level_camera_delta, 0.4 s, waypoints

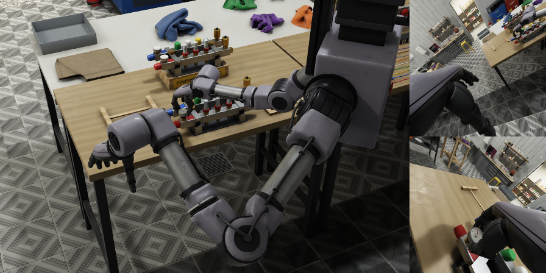R -93 1226 1744, -2 100 3, -82 -3 57, 30, tips 15 25 124, 23 71 125, 5 70 125, -12 43 56, -28 40 51. L -209 877 982, 0 100 0, 56 0 -83, 96, tips 15 12 123, 26 -105 124, 5 -106 125, -16 -106 122, -40 -102 103. Base. Camera 1335, 0 61 79, 100 1 0

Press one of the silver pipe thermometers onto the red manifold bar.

R501501500500505502486t502520494i499490498m500490497r500500500l500499501 Lt500500500 B500500500
